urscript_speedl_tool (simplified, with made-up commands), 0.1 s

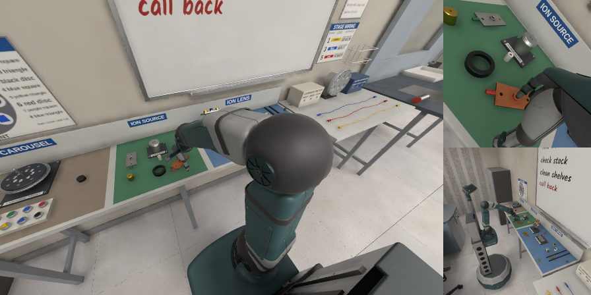R -178 522 443, 6 99 -8, -60 10 79, 49, tips 15 3 125, 15 91 125, 6 43 74. Base. Head -27 44. Camera 566, 0 69 72, 100 0 0

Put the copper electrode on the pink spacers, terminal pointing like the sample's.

speedl(in_tool([-0.002, 0.148, -0.001, -0.38, 0.01, -0.05]), a=5)
rq_move(124)
set_thumb([0.000, 0.000, 0.000])
set_index([0.000, 0.000, 0.000])
set_middle([0.000, 0.000, 0.000])
set_base([0.000, 0.000, 0.00])
set_head([0.00, 0.00])
